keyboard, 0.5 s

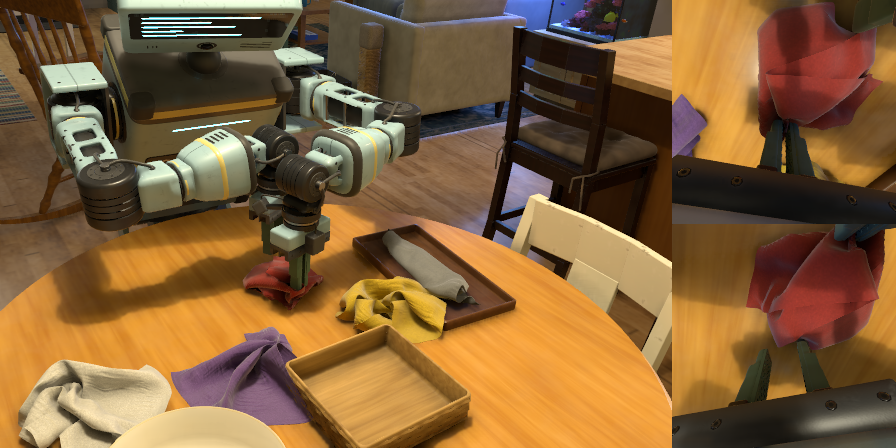R -93 663 1161, 0 100 -1, -43 -1 -90, 32. L -36 670 1040, 0 100 0, 64 1 77, 6. Base. Camera 717, 2 47 88, 100 -5 0

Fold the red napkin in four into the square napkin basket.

R> d4 f5 w2 L> x1
